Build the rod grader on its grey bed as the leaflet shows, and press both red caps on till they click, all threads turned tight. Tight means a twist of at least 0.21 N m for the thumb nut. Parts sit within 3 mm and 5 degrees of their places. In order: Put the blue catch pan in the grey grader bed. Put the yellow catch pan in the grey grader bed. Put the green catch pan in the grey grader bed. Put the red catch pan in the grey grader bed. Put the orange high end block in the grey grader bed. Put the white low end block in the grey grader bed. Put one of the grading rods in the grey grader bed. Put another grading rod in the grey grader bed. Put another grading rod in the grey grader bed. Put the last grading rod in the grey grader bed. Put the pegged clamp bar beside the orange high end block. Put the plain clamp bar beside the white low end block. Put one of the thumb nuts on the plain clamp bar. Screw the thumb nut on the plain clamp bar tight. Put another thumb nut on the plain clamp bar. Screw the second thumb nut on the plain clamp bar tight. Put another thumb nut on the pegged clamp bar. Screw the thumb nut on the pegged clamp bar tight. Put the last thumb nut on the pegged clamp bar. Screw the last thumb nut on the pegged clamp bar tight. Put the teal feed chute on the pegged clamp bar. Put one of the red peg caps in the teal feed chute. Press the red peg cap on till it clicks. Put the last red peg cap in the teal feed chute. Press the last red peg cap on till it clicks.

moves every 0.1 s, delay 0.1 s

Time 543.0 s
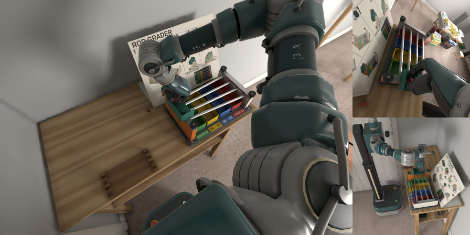C559 R498624350482598497596518521007t516534624i524554625m506557623r490543556l478542551e557541341 E468559

Rt500511497i499496499
hold
Rm500497500
hold
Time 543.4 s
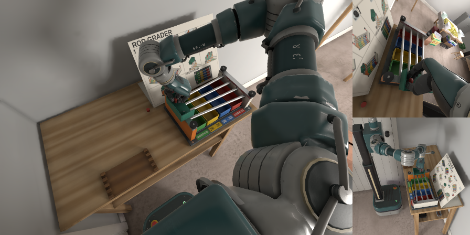C559 R498624350482598497596518521007t515534624i523554625m505558624r490543556l478542551e557541341 E468559

hold
R501502499
R501501499
R500501500
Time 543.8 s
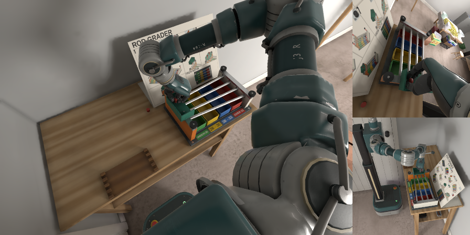C559 R498624350482598497596518521007t515534624i523554625m505557624r490543556l478542551e557541341 E468559

R498502500
R497501499
R497499497t501505499i500497499m501496498
R498499495t501506498i499496498
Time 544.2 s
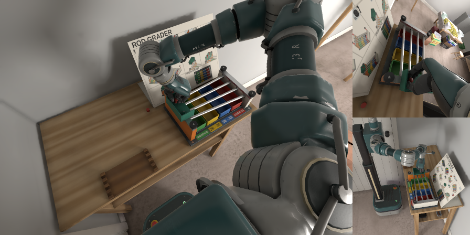C559 R498625350482598497596518521007t514536624i524555625m505559625r490543556l478542551e556542341 E468559

R499499495t501507498m500494497
R501499496t501508497i498495498
R502499497
R502499499
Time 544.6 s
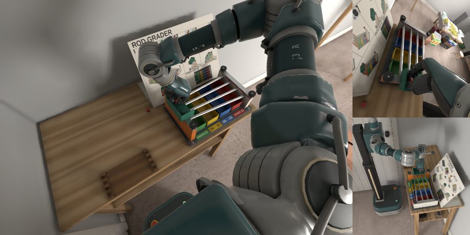C559 R498625349482598497596518521007t514535624i524555625m506559625r490543556l478542551e556542340 E468559

R501500500
R499500500
R498500499t501505499i500497499m500497499
R498499498
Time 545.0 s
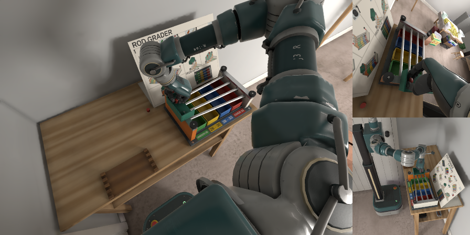C559 R499625350482598497596518521007t514535624i523555625m506559624r490543556l478542551e557542341 E468559

hold
R499499498
hold
hold
